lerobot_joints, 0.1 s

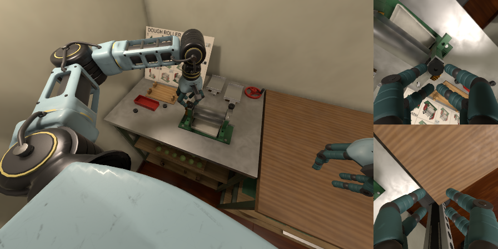R joints 86 73 -70 127 -81 103 -4, 371 -265 215, 0 0 -100, -51 -86 0, 32, tips 19 -24 131, 19 24 131, -19 24 131, -19 -25 131. L joints 91 53 -84 113 -94 97 -166, 455 206 174, 9 8 -99, -70 71 -1, 26, tips 19 21 130, 19 -21 131, -19 -10 127, -19 9 127. Torso joints 709. Base. Head 29 56. Camera 116 34 557, 49 27 -83, 48 -88 0
{"right_j1.pos": 86.2, "right_j2.pos": 73.1, "right_j3.pos": -70.1, "right_j4.pos": 127.4, "right_j5.pos": -81.2, "right_j6.pos": 103.4, "right_j7.pos": -4.4, "right_grip.pos": 29, "right_thumb_x.pos": 18.6, "right_thumb_y.pos": -24.3, "right_thumb_z.pos": 130.7, "right_index_x.pos": 18.6, "right_index_y.pos": 24.3, "right_index_z.pos": 130.9, "right_middle_x.pos": -18.6, "right_middle_y.pos": 24.1, "right_middle_z.pos": 131.0, "right_ring_x.pos": -18.6, "right_ring_y.pos": -24.7, "right_ring_z.pos": 131.4, "left_j1.pos": 90.9, "left_j2.pos": 53.0, "left_j3.pos": -84.4, "left_j4.pos": 113.1, "left_j5.pos": -93.9, "left_j6.pos": 96.9, "left_j7.pos": -165.8, "left_grip.pos": 24, "left_thumb_x.pos": 18.5, "left_thumb_y.pos": 21.3, "left_thumb_z.pos": 130.5, "left_index_x.pos": 18.6, "left_index_y.pos": -21.3, "left_index_z.pos": 131.4, "left_middle_x.pos": -18.6, "left_middle_y.pos": -10.1, "left_middle_z.pos": 127.4, "left_ring_x.pos": -18.6, "left_ring_y.pos": 8.7, "left_ring_z.pos": 127.4, "t1.pos": 709.4, "forward.pos": 0.0, "left.pos": 0.0, "turn_left.pos": 0.0, "pan.pos": 28.5, "tilt.pos": 56.1}

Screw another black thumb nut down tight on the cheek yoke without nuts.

{"right_j1.pos": 85.6, "right_j2.pos": 73.3, "right_j3.pos": -70.4, "right_j4.pos": 127.7, "right_j5.pos": -81.8, "right_j6.pos": 102.8, "right_j7.pos": -4.5, "right_grip.pos": 29, "right_thumb_x.pos": 18.6, "right_thumb_y.pos": -24.9, "right_thumb_z.pos": 130.6, "right_index_x.pos": 18.6, "right_index_y.pos": 24.1, "right_index_z.pos": 130.9, "right_middle_x.pos": -18.6, "right_middle_y.pos": 24.7, "right_middle_z.pos": 130.5, "right_ring_x.pos": -18.6, "right_ring_y.pos": -25.3, "right_ring_z.pos": 130.6, "left_j1.pos": 90.5, "left_j2.pos": 52.6, "left_j3.pos": -84.5, "left_j4.pos": 112.8, "left_j5.pos": -93.7, "left_j6.pos": 98.4, "left_j7.pos": -150.6, "left_grip.pos": 27, "left_thumb_x.pos": 18.5, "left_thumb_y.pos": 23.0, "left_thumb_z.pos": 130.5, "left_index_x.pos": 18.6, "left_index_y.pos": -23.4, "left_index_z.pos": 131.4, "left_middle_x.pos": -18.6, "left_middle_y.pos": -18.0, "left_middle_z.pos": 128.9, "left_ring_x.pos": -18.6, "left_ring_y.pos": 17.7, "left_ring_z.pos": 128.9, "t1.pos": 714.3, "forward.pos": 0.0, "left.pos": 0.0, "turn_left.pos": 0.0, "pan.pos": 28.5, "tilt.pos": 56.1}
